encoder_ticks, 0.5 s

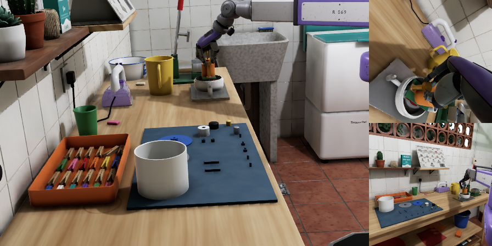R joints 67 90 149 10 -55 -44, 358 -666 144, -20 -20 -96, 85 -53 -7, 14, tips 10 31 122, 25 61 122, 5 60 122, -8 28 65, -17 31 57. Torso joints 687. Base. Camera 1371 894 513, -47 -82 -32, -86 51 -6
2810,3074,149,2157,1422,1551,14,10,31,122,25,61,122,5,60,122,-8,28,65,-17,31,57,687,0,0,2048

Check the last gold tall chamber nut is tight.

2800,3075,148,2110,1427,1627,0,24,61,107,21,45,117,5,47,116,-8,28,64,-16,31,57,687,0,0,2048
